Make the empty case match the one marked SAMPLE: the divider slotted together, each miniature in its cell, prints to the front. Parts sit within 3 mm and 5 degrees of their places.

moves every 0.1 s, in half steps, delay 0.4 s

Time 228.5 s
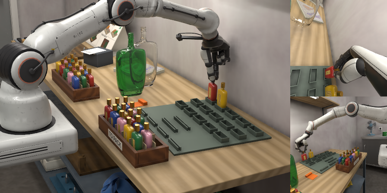C520 R567653729517599496524500597007t522552676i533579678m509581678r486557586l470557578e475567634

R483458467r499502498l500501498
R468470440500498500500
R457478422t500509497i499496498m500494497r499502499
R450482411t500511497r500502499
R442488401499498502500
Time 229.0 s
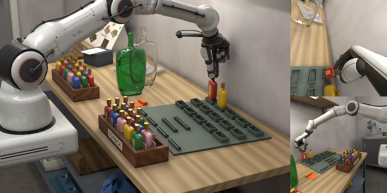C520 R566648728517598496524500597007t522552677i533579678m509581678r486558581l469558573e474564633

R444490399499496502500
R442492401t500510497
R442490398500496503500
R441490400
R442490401
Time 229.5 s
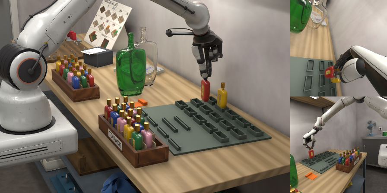C520 R557643710518598497523498597006t522553676i533579677m509581678r486561580l469559572e464539620

R440490401498496503500
R440488401
R440486404499496502500
R437486404
R436486406499496504500
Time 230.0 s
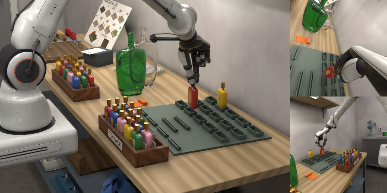C520 R542641684519598499520497598006t522553677i533579677m509581678r486561580l469559572e450523605

R434488405499496504500
R435486407
R432486408498498503500
R432486411t499510497i500497499m500493497
R433488416498498503500
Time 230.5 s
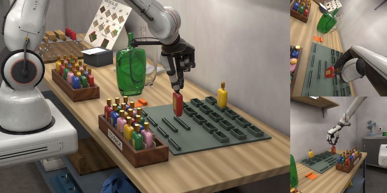C520 R526638657520598501517496598006t522553677i533579677m509581678r486561580l469559572e433514591

R442492431
R456498449498498503500
R475500471
R488502486
R496500495
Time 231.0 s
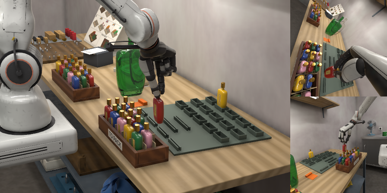C520 R506634631520598502515494599006t521553677i534579677m509581678r486561580l469559572e412510583

hold
hold
hold
hold
hold
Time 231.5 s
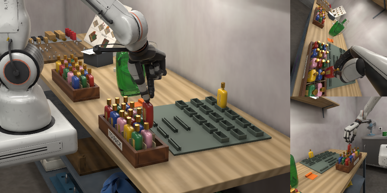C520 R499634623520598502515495599006t521553677i534579677m509581678r486561580l469559572e405510582

hold
hold
R500500500
hold
Rm499492496
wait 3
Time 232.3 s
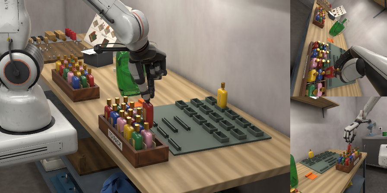C520 R499634623519598501514496599006t521553677i534579677m509581678r486561580l469559572e405510582

hold
hold
R500510500495492504500
R500520503490486507500
R500534503492490507500
R500540500
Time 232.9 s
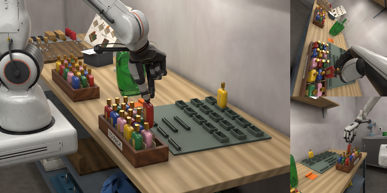C520 R499634623519598501514496599006t521553677i534579677m509581678r486561580l469559572e406510582

R498546496500500500500
R497544498t498510497i499498500
R498540499
R500530500
R498522499
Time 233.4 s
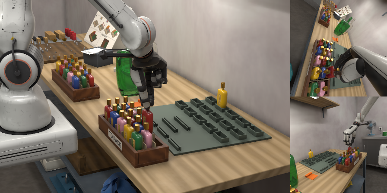C520 R499643623515599497508502600006t521553677i534579677m509581677r486561580l469559572e414510583

R498514499
R498506499
hold
hold
hold
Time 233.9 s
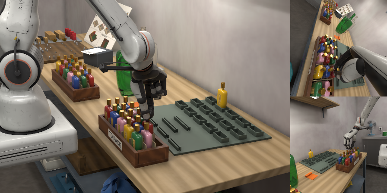C520 R499651623515599497508502600006t521553677i533579678m509581677r486561580l469559572e423511584

R500494500
R500488500
R500490500502498501500
R498496499503498502500
R500504497
R500506500
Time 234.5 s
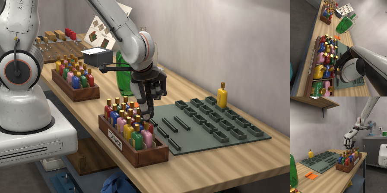C520 R499652623515599497508501600006t521553677i533579678m509581677r486561580l469559572e423511584

R500506500
R498504499
R498502499
hold
hold
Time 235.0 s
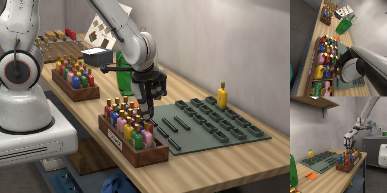C520 R499652623514599499507500600006t521553677i533579678m509581677r486561580l469559572e424511584

R500504500t499505498i500499499m500496498
R498506499t501500500i500500501m500499500
R498506499t500499500i500501500m500501500
R498506499t500498500i500502500m500502500
Rt500498500i500503499m500503500
R498498499t500498500i500504500m500503500
R498478499t500493500i500509500m500508500r500497504l501498504
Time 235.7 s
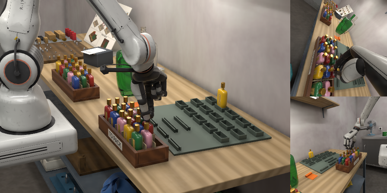C520 R499652623515599499507500600007t521552676i533579678m509581677r486561580l469559572e425511584

R505458504r500496505l500498505
R529460532500502500500m500504500r500498509l501498508
R555474560500504503500r500499505l501499506
R571488579499506504500r500500503l500500504
R575496583500508503500r500500503l500500502
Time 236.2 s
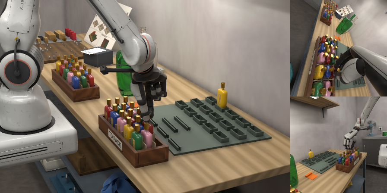C520 R499652623514599499507500600016t521548677i533584678m509586677r486560581l469558573e424511584

R574500584503508502500r500500503l500500503
R576502585503510502500r500500503
R579502585503510502500r500500503
R577500584504510501500l501499501
R577498584504512501500
